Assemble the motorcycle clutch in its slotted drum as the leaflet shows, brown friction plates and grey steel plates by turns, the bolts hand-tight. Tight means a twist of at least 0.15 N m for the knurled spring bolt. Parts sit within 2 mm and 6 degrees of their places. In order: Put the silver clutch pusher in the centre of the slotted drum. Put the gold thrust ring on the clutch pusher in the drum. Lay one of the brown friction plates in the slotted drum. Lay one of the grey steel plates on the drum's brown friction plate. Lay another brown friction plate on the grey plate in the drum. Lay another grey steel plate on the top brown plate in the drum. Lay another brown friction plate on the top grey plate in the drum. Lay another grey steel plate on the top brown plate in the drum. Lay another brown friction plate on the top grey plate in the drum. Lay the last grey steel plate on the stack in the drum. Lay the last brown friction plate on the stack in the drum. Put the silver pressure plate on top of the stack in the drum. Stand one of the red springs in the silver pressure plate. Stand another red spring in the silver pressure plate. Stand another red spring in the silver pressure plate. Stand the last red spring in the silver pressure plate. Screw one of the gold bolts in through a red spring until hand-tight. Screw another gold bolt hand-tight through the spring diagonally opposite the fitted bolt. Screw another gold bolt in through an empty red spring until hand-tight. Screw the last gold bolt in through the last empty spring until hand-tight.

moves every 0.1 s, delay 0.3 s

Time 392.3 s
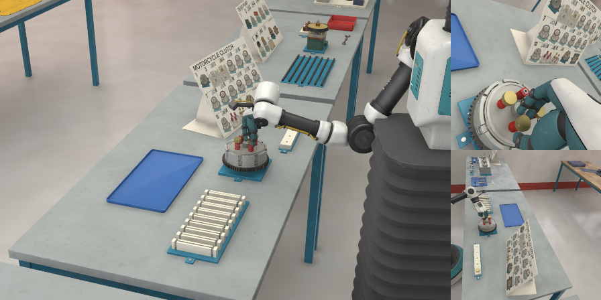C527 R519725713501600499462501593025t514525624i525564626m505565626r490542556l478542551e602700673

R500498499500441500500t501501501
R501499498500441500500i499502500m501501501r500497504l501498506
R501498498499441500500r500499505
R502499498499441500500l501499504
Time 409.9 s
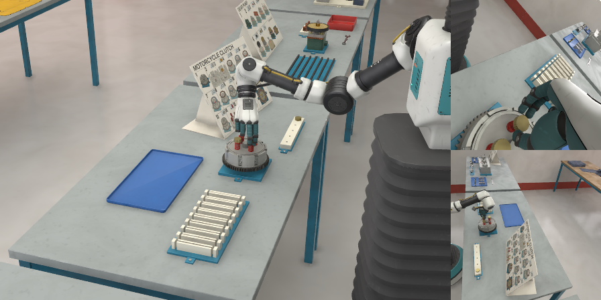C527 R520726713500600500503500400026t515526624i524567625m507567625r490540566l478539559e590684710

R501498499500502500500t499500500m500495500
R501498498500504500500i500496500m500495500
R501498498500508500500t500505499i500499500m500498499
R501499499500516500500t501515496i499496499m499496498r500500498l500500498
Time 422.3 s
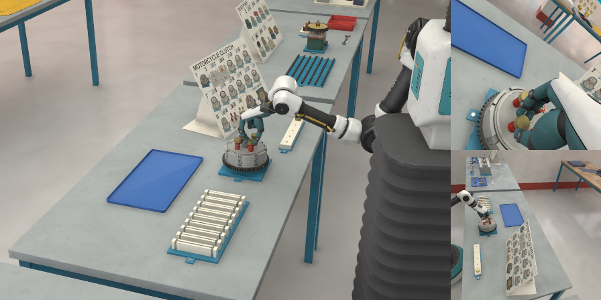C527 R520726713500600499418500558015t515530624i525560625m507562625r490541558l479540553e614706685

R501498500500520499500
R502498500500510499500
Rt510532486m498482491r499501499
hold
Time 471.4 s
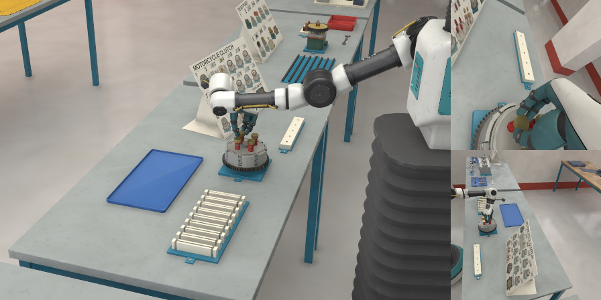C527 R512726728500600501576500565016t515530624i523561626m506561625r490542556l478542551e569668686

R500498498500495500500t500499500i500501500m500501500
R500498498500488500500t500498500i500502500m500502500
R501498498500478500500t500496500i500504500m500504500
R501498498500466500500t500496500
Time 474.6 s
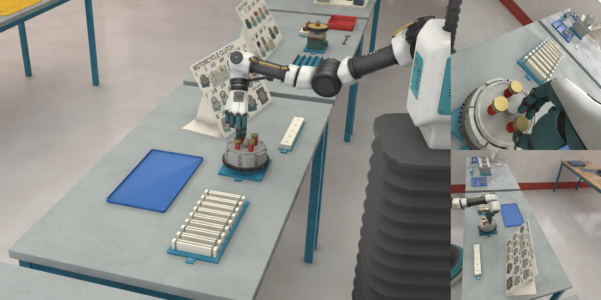C527 R512725727500600500491500400025t515526625i524567626m506565625r490540566l478539559e580671714

R501499500501514500500i500495500m500495500
R501499500501523500500t501505499i500498499m500499499
R502499500500535500500t502514497i499495498m500497498r500500499l500500499
R501499500500546500500t503522494i498492496m500493496r500500497l501500497
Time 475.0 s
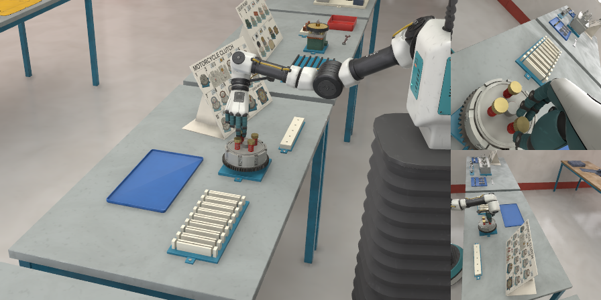C527 R513726727500600500487500401020t514525625i524559626m506562626r490540566l478539559e582673715

R501498499500553501500t503524492i497489495m500490495
R501498499500556501500t504522493m499489495r500500497
R501498499500557501500r500500497l500500498
R500498499500558501500t505520494m499488495l500500498
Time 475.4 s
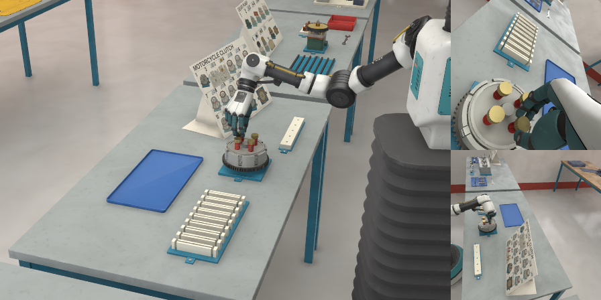C527 R513726727501600500447501415017t513528624i524558626m506562625r490540565l479539558e595684719

R500498499501559501500i498488496r500500497l500501498
R500498499501560500500
R501498500501560500500r500501497l500501498
R501498500501560500500
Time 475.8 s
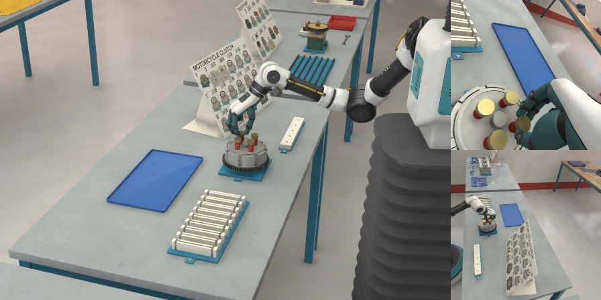C527 R512726727500600500403500476016t513530624i524559625m506562625r490540561l479540555e610695715

R502498499501560500500
R502498499501560500500r499501498l500501498
R502498499501560499500
R502498499501560499500
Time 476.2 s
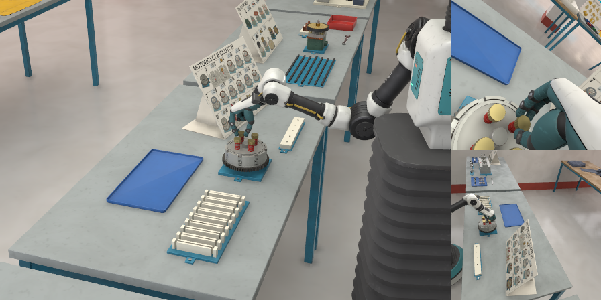C527 R512726727500600499415500552016t514530624i525559626m506562625r490541558l479541553e607701697

R502498499501561499500t503519494i497487495r500502499
R503498498501561499500
R503498498500557499500
R503498498500550499500
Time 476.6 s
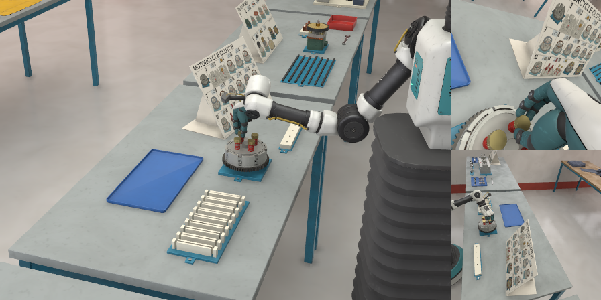C527 R512726728499600499478500598016t515530624i525559626m506562625r490542556l478542551e594696685

R503498498500543500500
R503498497500534500500
R503498497500519499500
hold
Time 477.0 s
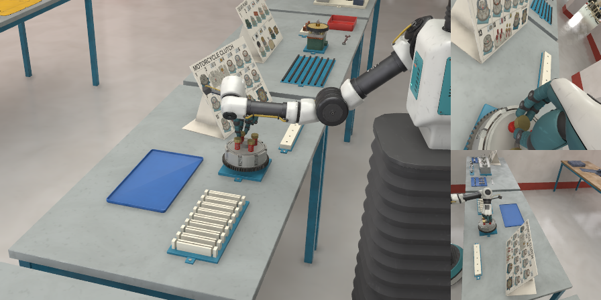C527 R512726728499600500551500586016t515530624i525559626m506562625r490543556l478542551e577680684

hold
Rt501520494
R502498497t500516495i497490496m500491496
R502498497499499500500t500506499i499496499m500497499
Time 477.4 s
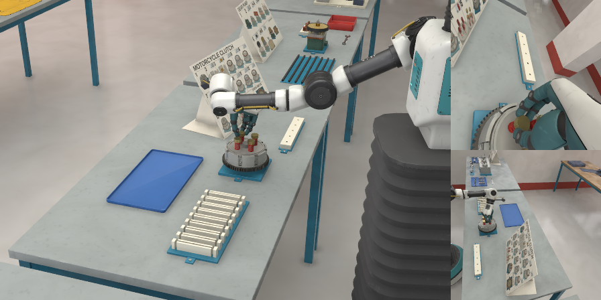C527 R512726728500600501575499566016t515529624i525559626m506561625r490543556l478542551e570670686

R502498497499496500500t500499500i500501500m500501500
R502498497500489500500t500497500i500503500m500503500
R502498497500480500500t500496500i500504500m500505500
R501498498500467500500
R501498499500456500500t500499500m500502500
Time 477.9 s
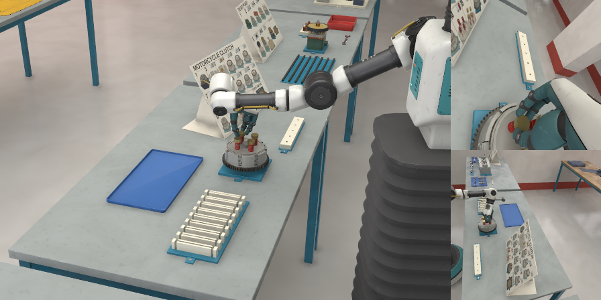C527 R512726728500600500574500568018t516528625i525560626m506562626r490543556l478542551e570670686

R501498499500447500500
R501498499501443500500i500500499
R501498499501441500500
R501499499501440500500
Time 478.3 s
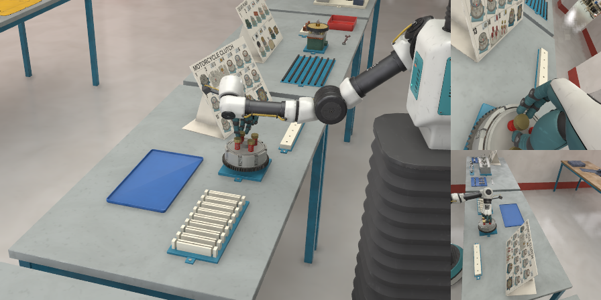C527 R512726727500600500541500591026t516525625i525565626m506567625r490543556l478542551e580683684

R500498499500441500500
R500498499500441500500
R501498499500440501500
R501499498500439501500t500501500i499503500r500499502l500499501
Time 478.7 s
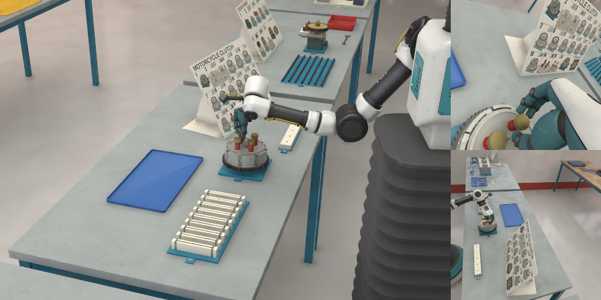C527 R512726727501600500465500594025t516525624i525565625m506567625r490543556l478542551e597697686

R501498498499440500500r500498506l501498505
R501498498499441500500i499502500r500498504l500498504
R501498499499441500500t499501500r500498507l501498504
R501498499499442500500l500499504
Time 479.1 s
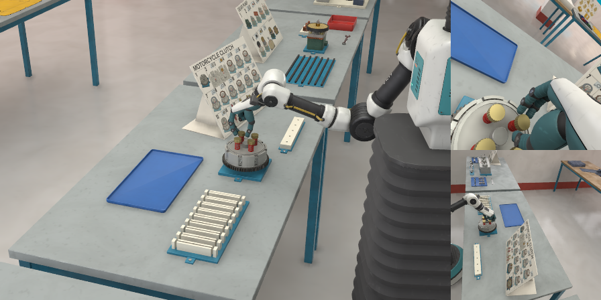C527 R512726727500600501408500539025t516525624i525565625m506567625r490543556l478542551e609701699

R501497500498443499500r500499505
R501497500498443499500r500500502l500501503
R501497500498445500500r500500501l501500502
R501497499499450500500
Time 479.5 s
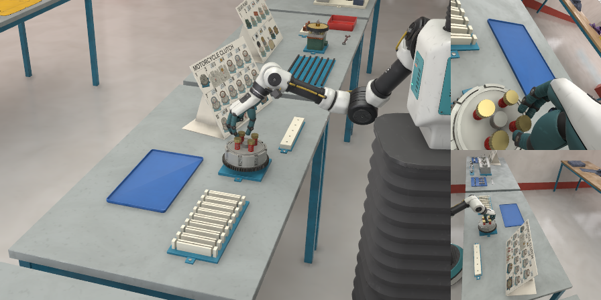C527 R513726727500600502408501461025t515527624i524567625m506567625r490540563l479539556e609694716

R501497499500455500500
R501496498500467500500m500501500
R503498497499482499500
hold
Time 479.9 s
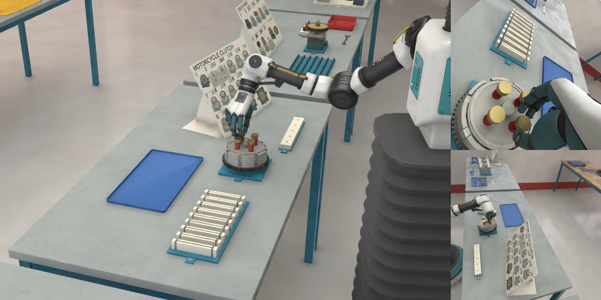C527 R513726727500600501457501410025t515527624i524567625m506566625r490540566l479539560e593682718

Rm501504501
hold
Ri500496500m501497501
R502499498501502499500
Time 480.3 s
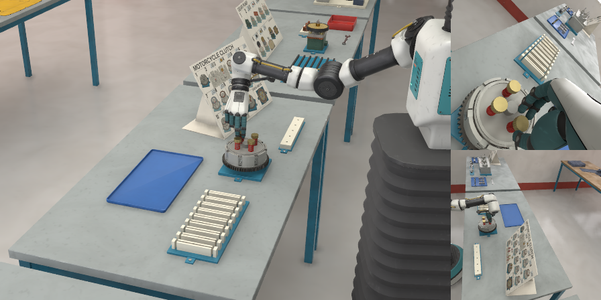C527 R512726727499600500486500401025t515526625i524567625m506565625r490540566l479539560e582673715

R503499498501503499500i500496500m500496500
R503499499501505500500i500495500m500494500
R502499499500509500500
R501500500500518500500i500495500m500497500
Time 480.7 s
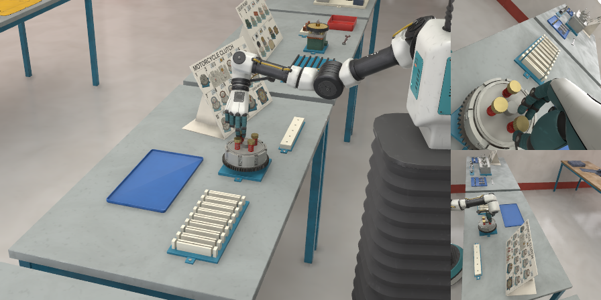C527 R512726727500600500486500401023t515526625i524564625m507564626r490540566l479539560e582674715

R501499500500528500500i500495500m500500499
R502499500501540500500t501504500i500499500m500497499
R502499499501551500500t501512497i499497498m499492497r500500499l500501499
R501499499500556500500t502519495i498493497m499487495r500500497l500500497
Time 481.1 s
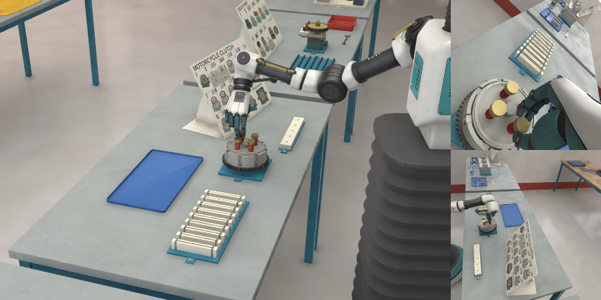C527 R512726727500600500473500404020t514525625i524560625m507561626r490540566l479539560e587678717

R500499499500557501500t502522493i498490496m499484493l501500497
R500498500500557501500t503520494r500500497l501500497
R501498500500559501500r500500497l501501497
R501498500500560500500
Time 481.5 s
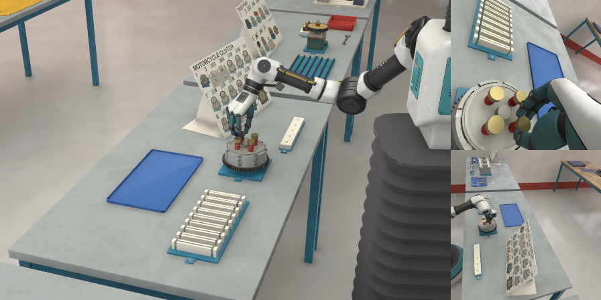C527 R513726727501600501422501437017t514529624i524559625m506562626r490540565l479539559e604689719

R502498500501560500500r500500497l500500498
R502498500501560500500r500500497l500500498
R502498499501562500500
R503498499501564499500
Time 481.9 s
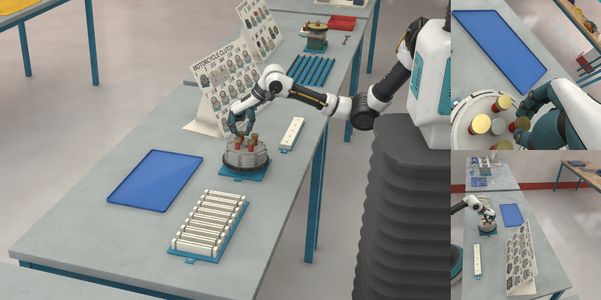C527 R512726727500600499400500510016t515529624i524558625m507562626r490540561l479540555e611699708

R503499499501566499500t501519494r500501498l500501498
R503499499501566499500
R503498498501566499500
R503498498501564499500r499501499l500501499
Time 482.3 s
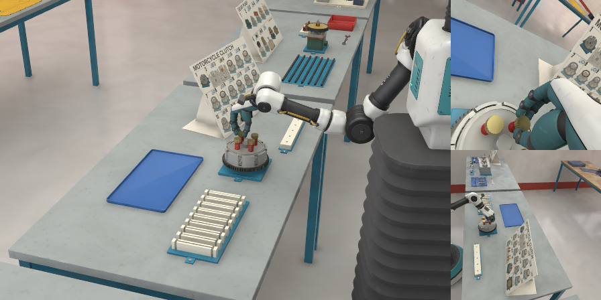C527 R512726727500600499439501580016t516529624i525559625m507562626r491540558l479540553e602700690

R504498498501556499500
R504498497501548500500
R504498497500542500500t500519494r500502500
R503498497500527500500
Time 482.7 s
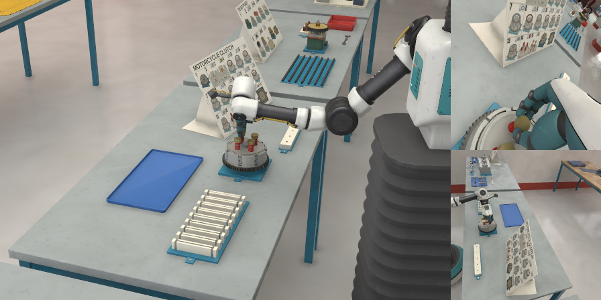C527 R512726728500600500522500598016t516529624i525559625m507562626r490541557l479541551e585688684

R503498497500512499500
hold
hold
Rt498520493r500500499
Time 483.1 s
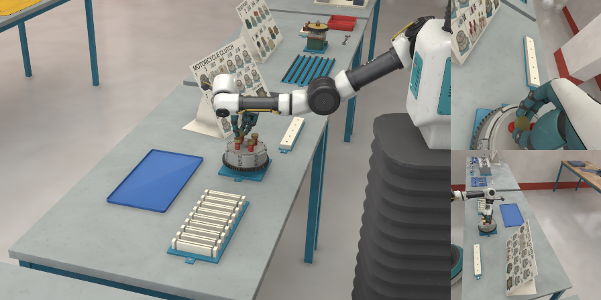C527 R512726728499600501569500572016t516529624i525558625m507561626r490543556l478542551e572673686

Rt499510497i499495498m499492497
R503498496499498500500t501500500i500499500m500499500r500500501
R503498496499492500500t500498500i500502500m500502500r500500501
R502498497500484500500t500496500i500504500m500504500
R501498497500472500500t499496500i500504500m500505500
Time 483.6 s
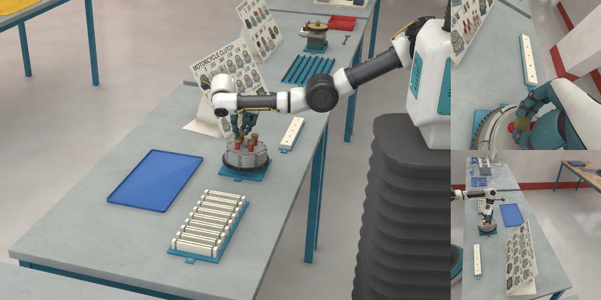C527 R512726728500600501571500570017t516528624i525559625m507561626r490543556l478542551e571672686

R500498498500459500500m500504500
R500499499500449500500t499501500i499501500
R501499499501445500500
R501498499501442500500
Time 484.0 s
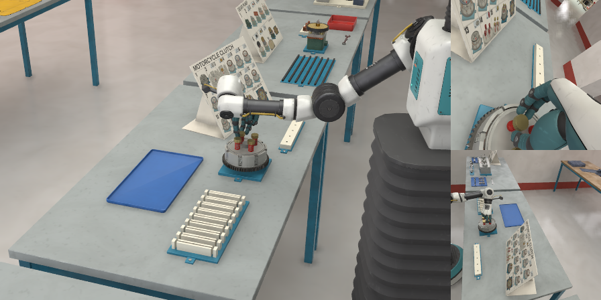C527 R512726727500600500549500587026t517524625i525564626m507566627r490543557l478542551e576679685

R501498499500441500500i500500499
R501498499500441500500i500499499
R501498499500441501500
R501498498500441501500
